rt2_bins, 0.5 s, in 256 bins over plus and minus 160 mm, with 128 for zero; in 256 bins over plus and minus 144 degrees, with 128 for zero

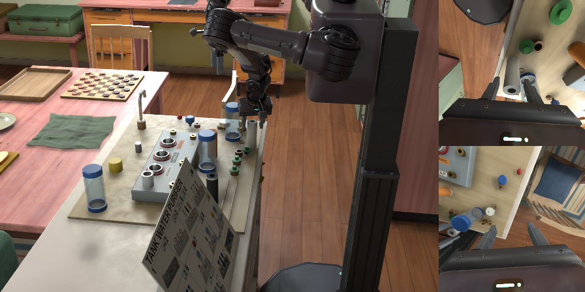R 465 -334 226, 0 0 -100, 42 -91 0, 67. L 310 -135 94, 10 -36 -93, 97 26 0, 52. Base. Camera 179 1505 922, 13 -86 -49, -99 -15 0

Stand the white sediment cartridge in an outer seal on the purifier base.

0 128 128 128 128 128 128 99 128 128 128 128 128 128 146 128 128 128
